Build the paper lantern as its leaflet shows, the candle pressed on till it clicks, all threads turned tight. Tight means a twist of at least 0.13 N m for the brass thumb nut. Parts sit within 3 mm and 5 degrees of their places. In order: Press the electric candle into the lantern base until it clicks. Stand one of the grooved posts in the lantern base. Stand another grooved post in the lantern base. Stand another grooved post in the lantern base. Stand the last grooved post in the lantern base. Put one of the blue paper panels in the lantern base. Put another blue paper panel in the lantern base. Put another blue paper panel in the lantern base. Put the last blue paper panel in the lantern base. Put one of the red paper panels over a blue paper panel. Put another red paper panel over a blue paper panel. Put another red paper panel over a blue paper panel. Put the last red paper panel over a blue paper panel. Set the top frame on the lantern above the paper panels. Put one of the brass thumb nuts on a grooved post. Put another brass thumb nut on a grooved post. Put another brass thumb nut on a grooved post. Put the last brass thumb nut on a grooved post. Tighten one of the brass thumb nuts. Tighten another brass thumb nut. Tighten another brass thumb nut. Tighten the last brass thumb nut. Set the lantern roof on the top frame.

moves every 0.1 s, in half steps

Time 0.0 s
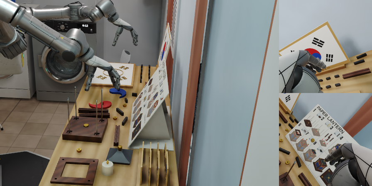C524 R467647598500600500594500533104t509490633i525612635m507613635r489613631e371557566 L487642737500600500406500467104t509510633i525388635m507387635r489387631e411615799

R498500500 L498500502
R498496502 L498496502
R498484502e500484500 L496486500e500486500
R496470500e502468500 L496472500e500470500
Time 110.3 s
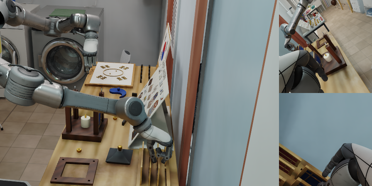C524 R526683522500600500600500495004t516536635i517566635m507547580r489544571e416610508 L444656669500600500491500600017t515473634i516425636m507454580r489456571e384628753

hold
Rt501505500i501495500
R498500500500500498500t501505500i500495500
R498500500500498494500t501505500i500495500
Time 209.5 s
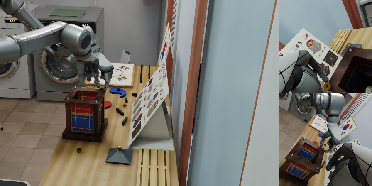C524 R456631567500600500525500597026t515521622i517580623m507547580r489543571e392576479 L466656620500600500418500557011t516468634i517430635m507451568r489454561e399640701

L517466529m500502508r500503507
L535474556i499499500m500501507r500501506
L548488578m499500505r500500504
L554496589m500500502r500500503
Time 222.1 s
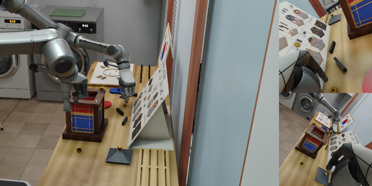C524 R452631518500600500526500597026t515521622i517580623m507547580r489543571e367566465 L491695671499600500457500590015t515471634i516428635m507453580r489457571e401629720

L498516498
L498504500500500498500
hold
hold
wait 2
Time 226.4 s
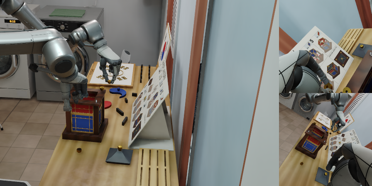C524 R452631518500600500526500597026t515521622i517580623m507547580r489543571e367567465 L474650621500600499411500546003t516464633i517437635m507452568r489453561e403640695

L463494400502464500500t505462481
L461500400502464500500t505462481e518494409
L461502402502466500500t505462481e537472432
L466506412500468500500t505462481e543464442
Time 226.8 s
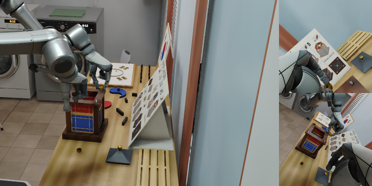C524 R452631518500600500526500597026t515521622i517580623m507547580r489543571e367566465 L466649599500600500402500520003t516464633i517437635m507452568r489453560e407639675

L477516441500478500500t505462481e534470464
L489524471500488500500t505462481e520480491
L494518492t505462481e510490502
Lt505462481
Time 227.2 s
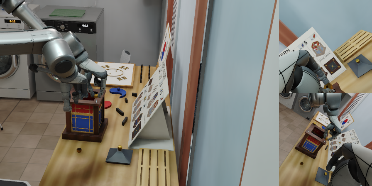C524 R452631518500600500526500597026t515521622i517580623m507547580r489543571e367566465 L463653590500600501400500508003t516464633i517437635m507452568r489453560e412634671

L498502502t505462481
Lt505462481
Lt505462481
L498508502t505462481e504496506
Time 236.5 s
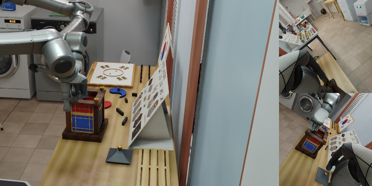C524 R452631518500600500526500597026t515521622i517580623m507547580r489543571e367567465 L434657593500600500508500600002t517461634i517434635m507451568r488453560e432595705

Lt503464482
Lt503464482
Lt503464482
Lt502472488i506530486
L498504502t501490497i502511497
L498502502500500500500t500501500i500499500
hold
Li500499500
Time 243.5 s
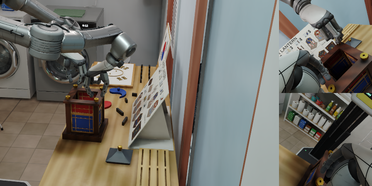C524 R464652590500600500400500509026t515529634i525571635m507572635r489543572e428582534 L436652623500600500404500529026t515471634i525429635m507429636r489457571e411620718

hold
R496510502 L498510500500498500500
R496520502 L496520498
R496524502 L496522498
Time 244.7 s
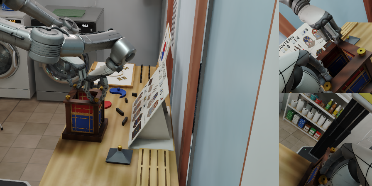C524 R463657590500600500401500510023t515531634i525570635m507570635r489543572e428585535 L436657623500600500405500530021t515468634i525431635m507431636r489457571e410622718

R498502500500514500500t501504500i500495500m500495500 L498500500500514500500t501495500i500505500m500506500
R498500500500534498500t501504500i500495500m500495500 L498500500500534500500t501496500i500505500m500504500
R498500498502558498500e486502451 L498500500500558500500t500494498i500503499m500504498e509440554
R496502498502584500500t501503500i500500499m500497500 L498502500500584500500t502481493i499508497m499509495r500500497
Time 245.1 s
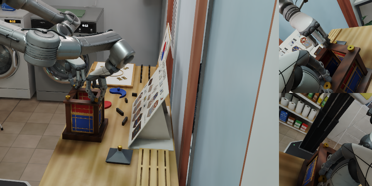C524 R463657590501600500410501543013t516535634i526565636m507564636r489543572e426586529 L436657623500600502421499561011t516463634i526435635m507436635r489457571e411614725

R498502498502604500500t501510497i499494498m500496498r500500499 L498502500498604502500t503473489i498512495m499512493
R498502496502612500500t502521492i498490496m499491495r500500497e449504396 L498500500498614502500t502477491i498510496m500510495r500500497e544362536
R496500496504614500500t503525490i498487496m499490495 L498498500498614502500t502476491i498512496m500512495r500500497
R496500496504600498500t502522491m499492496r500500497 L500498500496598504500t502476490r500500497
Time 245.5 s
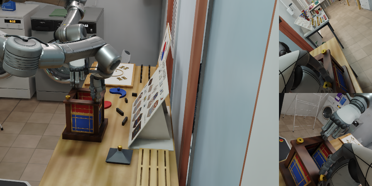C524 R464657590500600499463501593009t517538633i526564635m506561634r489543569e417587508 L436657623501600502484498599008t517461633i526437635m506437634r489457568e420586732

R494500496504586498500t502522491i497487495m500492496r500500497 L500498500498584504500t502477490i498511496r500500497
R494500498502582498500t502521492i497486495r500500497 L502498500500580502500t502478491i498509497m500510496r500499497e553406435
R494500502502580498500t501520492r500500497e454536460 L502498498500580500500t501481493m500509496r500499497e535478446
R494500504504582498500t501519493i497487496m500493497r500501497e437604477 L498498498500584502500t501483494i498509497r500499497
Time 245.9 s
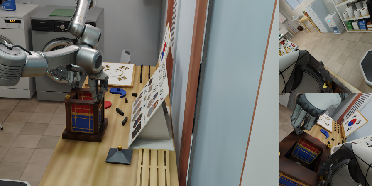C524 R463657590500600499532501595008t517538633i526564635m507561634r489544565e408589497 L437657623501600500551499586008t517461633i526436635m506437635r489456563e430569720

R494500504504590498500t501518493i497489496r500501497e430638499 L498498498500590502500t500485495i498509497m500508497
R494502502502602498500t501517494i498490497m500495498r500501497 L498498496500602502500t500486495i498508497r500499498
R494500504500612498500t501516494 L496498498502612502500t500487495i498507497m500507497
R496500504500616498500t500515495i498490497r500501498 L496500498502616500500t500487496r500498499
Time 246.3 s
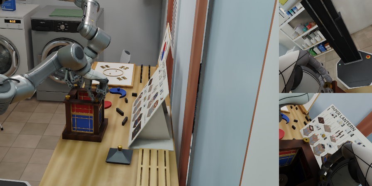C524 R463657590499600501585501553008t517538633i527564636m507562634r489545562e396615501 L437657623500600499594500534009t517462634i526437635m507437635r489455561e437574705

R496500504500594496500t500514495m500496498 L498498498502594500500t500487496i498506498m500506497e524502409
R498500502498548496500t500514496i497492497m500496499r500502499 L498498498504548500500t500485495i498507498m500507497
R498500502t500513496m500497499 Lt500484494
Rt500511497i498493498m500498500 Lt500485495i498508497
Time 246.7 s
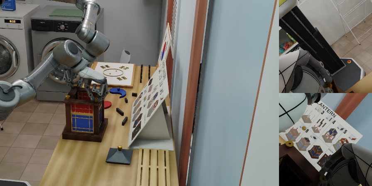C524 R463657590501600501599499513009t516537634i526564636m507562635r489547560e395625510 L437657623500600500600500492009t517461634i526436635m507437635r489453561e440574693

Rt500508498i499494498m500499500 Lt500486495
Rt500508498i499495498 Lt500486495
Rt500507497m500500499 Lt500486495
Rt500507498 L496498498t500486495
Rt500507498 Lt500486495
Rt500510497i499494498m500498499 Lt500486495
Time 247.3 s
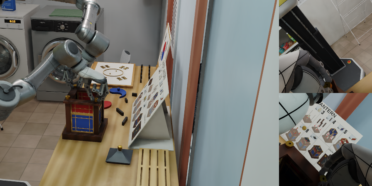C524 R463657590501600500599499513010t516537634i526564635m507562634r489547560e395625510 L436657623500600500600500492009t517461634i525436635m507437635r489453561e440574693

Rt500513496i498492498m500496499 Lt500486495
Rt500513496 Lt499486495
Rt500511497i498494498m500497499 Lt499488496i499507497m500506497
Rt500504499i500498499m500499499 L498498502500498500500t500496499i500503499m500502499
R498502502500496502500t500499500i501500500m500501500 L496498502500496500500t500501500i500499500m500499500
R496500502498490502500i500501500 L496498502500490500500
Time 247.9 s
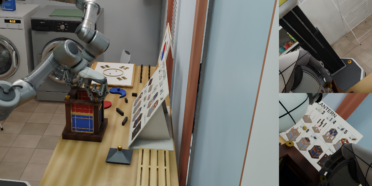C524 R463657590500600500599500514011t516536634i526564636m507562634r489547560e395625510 L436657623500600500600500494011t516463634i526436635m507436636r489453561e440574693

R496500502498482500500t500499500i500501500m500502500 L498498500500484500500i499499500m500499500
R498498502500464500500t500499500i500501500 L498496502500466500500t500500499i500499500
R498496500502444500500t500497500i500503500m500503500 L498496502498444500500t500502500i500497500m500498500
R498496500502420500500t499495500i500505500m500506500r500499503 L498498502498418500500t499505500i500495500m500494500r500501503e480492573
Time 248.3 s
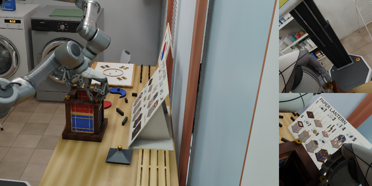C524 R463656590500600500592500540015t516534634i527566636m507565635r489547560e395619504 L436656623500600500598500520015t516465634i526433635m507434636r489453561e438574700

R498498500500398500500m500507500r500498506 L498500504500398500500t499506500r500502506
R498500498500392502500t500498500m500505500r500497507 L498500504500394500500t499504500i500498500r500503507
R500498496502396502500i499501500m500501501r500498507e547402486 L498502504498394498500t500501500r500502507e466474580
R502496496504404502500 L496502502498402498500
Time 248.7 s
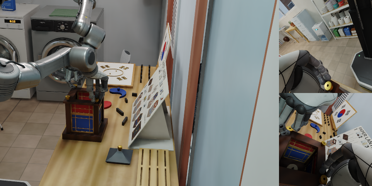C524 R463657590500600498536502593024t515531634i526571636m507572635r489544568e403599497 L437656623500600502555498584025t515470634i525429635m507429636r489457568e432570718

R500498500502414502500r500500503 L492498500496414500500r500500503e461524564
R500498502502416502500 L492498498496418498500e442590577
R500498502500412502500 L494502502496412498500e431626563
R498498502500404502500 L496502502498404498500
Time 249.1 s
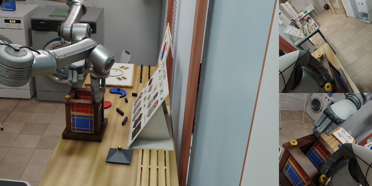C524 R463656590501600500471501596024t515531634i525571636m507571636r489544571e413592505 L436656623499600501492498600024t515469634i526429635m507429636r489457571e421584731

R498500502498398504500 L496502500498398496500e431648513
R498500502498390502500 L498502496500390496500
R498502502498386502500 L500504498500386496500
R498506502496386502500 L498508498500386496500
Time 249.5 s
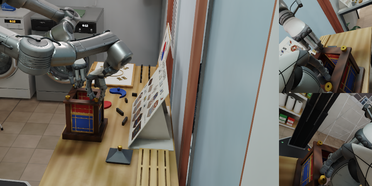C524 R463656590501600502411500545024t515531634i525571636m507571636r489544571e424590526 L436656623498600500422499563024t515469634i526429635m507429636r489457571e409614727

R498504500496416500500 L496506498502414496500
R498502500496464500500 L496502498502462496500
hold
R496502500498498500500
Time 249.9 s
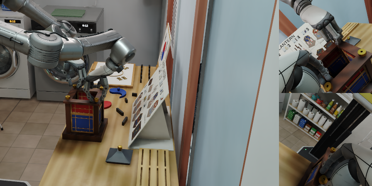C524 R463657590500600501400500509024t515531634i525571636m507571636r489544571e427589536 L436657623500600499404500529024t515469634i526429635m507429636r489457571e407625717

hold
hold
hold
hold
L498504500
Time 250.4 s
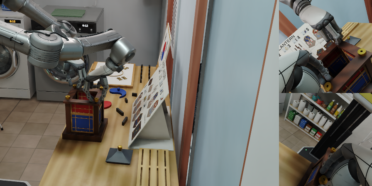C524 R463657590500600500400500508024t515531634i525571636m507571636r489544571e427589536 L436657623500600500404500529024t515469634i526429635m507429636r489457571e407625717

hold
hold
Ri500498500m500499500 Lt500501500m500501499
R498500500500502500500t500503501i500495500m500495500 Lt500498500i500503500m500505499
R500500502500504500500t501504501i500494500m500494500 L498500498502504500500t501497501i500504500m500505500
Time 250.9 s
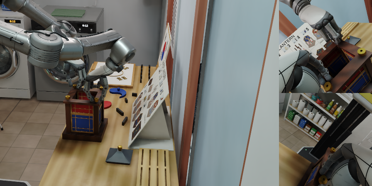C524 R463657590500600500400500509020t515532635i525568636m507568636r489544571e427589536 L436657623500600500404500529021t515469634i526431635m507432635r489457571e407626717

R500502502500508500500t501505500i500493500m500494500 L498500498502508500500i500505500m500504500
R498502500500516500500t500503499i500498499m500499499 L500500500500514500500t501496500i500505500m500504500
R498502498500536500500t501508497i499496498m500497498r500500499e493496472 L498502500500534500500t501495500i500505500m500504500
R498502500500558500500t501513496i499493497m500494497r500500497 L498502500500558500500t500495499i500501500m500502500
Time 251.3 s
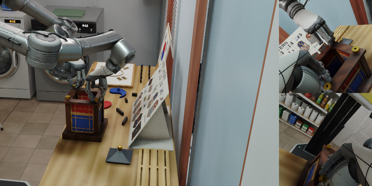C524 R463657591500600500403500524013t516536634i526565635m507565635r489544571e426589533 L436657623500600501410500543014t516465635i526436636m507436635r489457571e408622721

R498500498500582500500t502520493i498490496m499491496 L498502500498584502500t501485495i499505497m500505497r500500498e517410569
R496500498500604498500t503528488i497485494m499487494r500500497 L498502502498606502500t502476491i498510496m499509495r500500497
R496502496502614498500t503528488r500500497 L500500502498614502500t502478491i498510496r500500497
R496500496504612498500t503528489m500490496r500500497 L500498500498612502500t502477491i498511496m499510495r500500497
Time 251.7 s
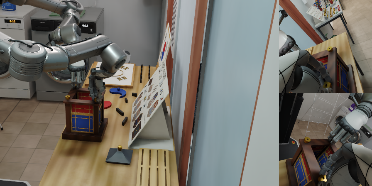C524 R464657590500600498453502588008t517538633i525565635m506560633r489544566e418592514 L436658623500600502473498596008t517461633i525437635m506437634r489457568e414599732

R494500496504604500500t502527489i498485495m500493497r500500497e444504413 L500498500496604502500t502476490i498512495m500511495r500500497
R494500498504594498500t502525490m500494498r500501497 L502498500496592502500t502476490r500500497
R492502500502590498500t501521492i498488496m500496498r500501497e449522446 L504498500498588502500t501477490r500499497e557412435
R492500504502590498500t501518493i497489496m500497498r500501497e436578469 L502498498500588502500t501478491i497511496m500510495r500499497
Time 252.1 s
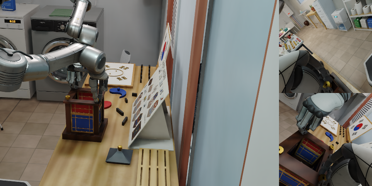C524 R463657590500600498514502599008t517539634i527565636m506560634r489545563e407594499 L436658623501600500534499594008t517460633i526437634m506437634r489456565e428573724

R492500504504592498500t500515495i497490497m500498499r500501498e432612493 L500496498500592502500t501479492r500499497
R494502504502600498500t500514495m500498499e439612515 L498496496500602502500t501480492r500499497
R494502504500608498500t500514495m500498499r500502499 L498498496502610500500t500480492m500510495
R496502506500614496500t500514495 L498498496502614500500t500481492i498511496r500499499
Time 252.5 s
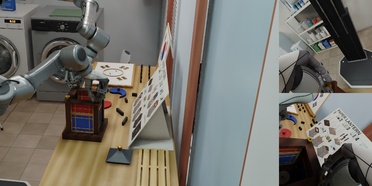C524 R463657590498600500585501553009t516538634i526565636m506561634r489546560e395617501 L437657623501600499594499535008t517461633i525436635m506437634r489455561e436575708

R496500506500610496500t500514495 L498498496502610502500t500481493m500509496r500499499e529506396
R496500504500572496500t500516494 L498498498502572502500t500481493
R498500504498528498500t500517494i498490496m500497499 L498498498502528500500t500481493
Rt500519494i498488496m500495499 Lt500481493
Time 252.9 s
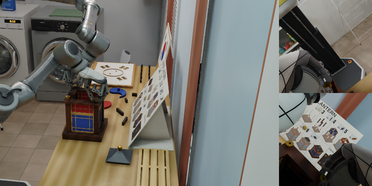C524 R463657590500600501599500513009t517538634i525565636m506561634r489547560e393629513 L437657623500600499600500493008t517461633i525436635m506437634r489454560e440576694

Rt500519493m500495498 Lt500482493
Rt500519493 Lt499482493i498510496
Rt500518494m500496498 Lt499482493
Rt500510497i499494498m500498499 Lt499490497i499506498m500505498
R498500504500498498500t500501500i500499500m500499500 L496496500500498500500t500499500i500501500m500501500
R496500504500492500500t500499500i500501500m500501500 L496496500500494500500t500501500i500499500m500499500
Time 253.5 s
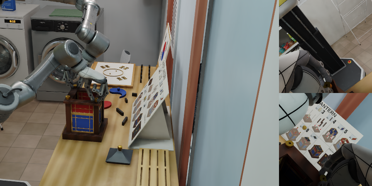C524 R463657590500600500599500513010t516537634i526565636m506561634r489547560e393629513 L436657623500600500600500493010t517462634i526436635m506436635r489454560e440575694

R496500504500486500500 L498498500500488500500
R496498504500474500500i499501500m500501500 L498498502500474500500t500500499i500499499m500499499
R498496502500454500500t500499500i500501500m500502500 L496496502500454500500t500501500i500499500m500499500
R498496502500430500500t499496500i500505500m500504500 L498496502500432500500t499503500i499497500m500496500e485492559
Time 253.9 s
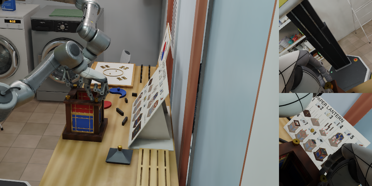C524 R463657590500600500594500534013t516536634i526567636m506564635r489547560e393625508 L436656622500600500599500514014t516464633i526433635m506435634r489454560e439575699

R498498502500406500500t499494500i500505499m501507500r500498505 L498500502500408500500t499504500i499497500
R498500500500394502500t499496500i500503499m501508500r500497507 L498502504500392500500i500498500r500500501e467486596
R500498498502390502500i500501500m501505501r500497507 L498502506498390498500m500498500r500502505
R500496496502396502500m500501500r500499506e552412495 L498502506498394498500t500502500i500499500r500501506
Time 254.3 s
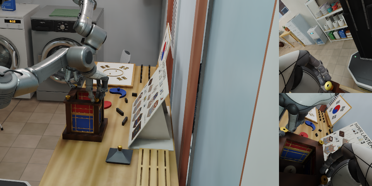C524 R462657591500600498553502585024t515531634i526571635m507571635r489544566e401605498 L437656623500600502570498572020t516467633i525431635m506431635r489454561e432572716

R502496496502406502500m500499500 L494502502496404498500t500501501m500499501r500501506e461502570
R500498500502412502500r500500503 L490500498496414500500t500501501m500499501r500501506e445576571
R500498502502410502500 L492500500496412498500e427632568
R500498502500404504500 L496502504498402496500r500501503e422644548
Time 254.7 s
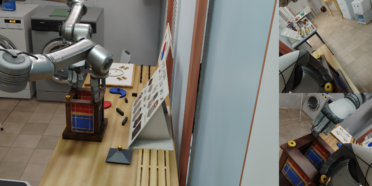C524 R463656590501600500476500597025t515531634i526571636m507571635r489544571e411596505 L436656623499600502497498600023t515469634i525430635m506430635r489456570e421585731

R498498502498396502500 L496502502498396496500
R498500502498390502500 L498504498498390496500r500500501
R498502500498386502500 L498504498500386496500
R498504502496384502500 L498506498502384496500
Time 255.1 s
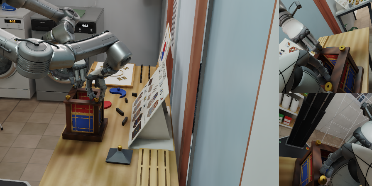C524 R463656590501600501418500558025t515531634i526571636m507571635r489544571e423593525 L436656623498600500432499574023t515469634i525430635m506430635r489457571e409614728

R498506502496408502500e536472586 L498506498502406496500e486592415
R498502500496454502500 L496504498502454496500
R498500498496486500500 L496504498502488498500
hold
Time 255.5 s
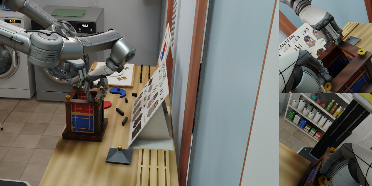C524 R463657591500600501400500508025t515531634i526571636m507571635r489544571e427589536 L436657623500600499404500529023t515469634i525430635m506430635r489456571e406626717

hold
R500500500498502500500t500503500i500496500m500498500 L496502498502502498500t501496500i500501501m500503500
R500500500498506500500t501504500i500494499m500496500 L494502498502504500500t501495500i500505501m500505500
R500500500500510500500t501504500i500494499 L496500498502508500500t501495500i500504500m500505500
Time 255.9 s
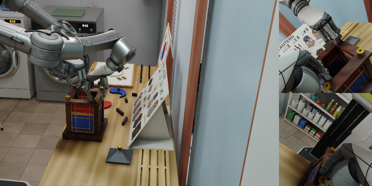C524 R463657591500600499400500510020t516533634i526568635m507569635r489544571e427589536 L435657623500600500405500530018t516466634i525431636m506432636r489456571e407626717

R498502500500516498500t501504500i500495500m500496500 L498500500500516500500t501495500i500506500m500505500
R498502500500534498500t501504500i500499500m500496500 L498502500500534500500t500497499i500502499m500502499
R498502498500556500500i499501500m500496500 L498502500500558500500t501488496i499506498m500505497r500500498
R496502498502584500500t500506498i499496499m500498499e472510427 L498502500500584500500t502481492i499509496m500509495r500500497e517412569
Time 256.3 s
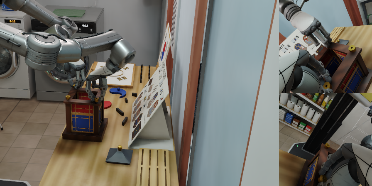C524 R464657591500600499404501529014t516536634i526565635m507565635r489544571e425590531 L435657622500600501412500548013t516464634i525435635m506434636r489456571e408619724

R498502498502604498500t502521492i498488496m499493496r500500497 L498500502498604502500t502479492i499509497m500510496r500500497
R496502496502612498500t503531486i497482494m499487493 L500500500498614502500t502474489i498511496m500512494r500500497
R496500496504612498500t503528488i497484494m499489495r500500497e441510397 L500500500498612502500t503473488i498511496m499514494r500500497
R496500498504604498500t502527489r500500497 L502498500496602502500t503472488i498509497r500500497
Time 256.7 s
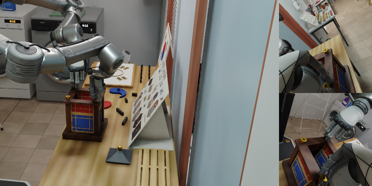C524 R464657590500600498453502588008t517539633i526564635m506562633r489544569e415593509 L435658623501600502473498596008t517461633i525439634m507435634r489456567e418592732

R496500498504594498500t502525489m500492496r500500497 L504498500498592504500t502473488i498507497m499513494r500500497e568374451
R494500500504590498500t502522491i497487495m500493497r500500497e443538449 L506498500500588502500t502475489r500499497
R494502502504590498500t501520492i497488496m500495498r500501497e431592473 L504498498500590502500t502477490i499506497m500512494r500499497
R494500502502596498500t501518493i497489496m500495498r500501497e432610495 L502498496500596502500t501479491
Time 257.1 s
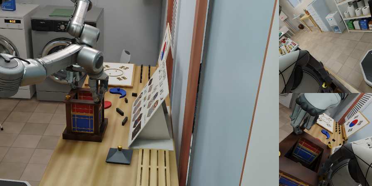C524 R463657590499600499531501595008t517538633i526563635m506562633r489544564e403602498 L436657624501600501550499587007t517460633i525438634m506435635r489455563e430572721

R494500502500604496500t501517494i498490497m500496499r500501497 L500498494500606502500t501479492r500499498
R494502504500610496500t500516494r500501497 L500498494500612502500t501479492
R496500504500614496500t500515495i498490497 L498498492502614502500t501478491r500499499
R496500504500608496500t500514495i497491497m500497498r499501499 L498498494502606502500t501478491r500499499e529504396
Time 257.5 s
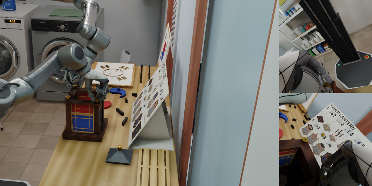C524 R463657590499600500591501541009t517538634i527563636m506562634r489545561e393623506 L436657623501600499598500522007t517460633i525439634m505435635r489454561e438576702

R496500504500566496500t500513496i497492497 L498498496502568502500t501478491i498506498
R496500504498524498500t500513496i498492497m501498499 Lt500479491
Rt500514496r500501500 Lt500479491i498507498m501514494
R498500502t499515495i498490497m500496499 Lt500482493i499506498m501512495
